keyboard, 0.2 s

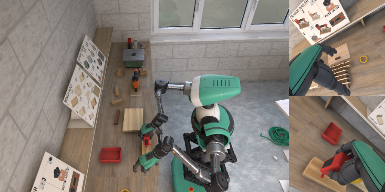R -19 1291 936, 0 100 -1, -100 0 -2, 36, tips 16 22 124, 21 73 125, 4 72 125, -13 70 122, -28 68 109. L -18 1090 608, 0 100 1, 97 0 23, 96, tips 15 12 123, 23 -106 124, 6 -106 125, -10 -40 70, -21 -38 67. Base. Camera 2256, -2 69 73, 100 3 0

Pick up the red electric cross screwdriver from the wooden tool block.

R> x15 L> w1 thumb 0 -1 0 index 1 3 1 middle 0 2 0 ring 0 -1 -1 little 0 0 -2
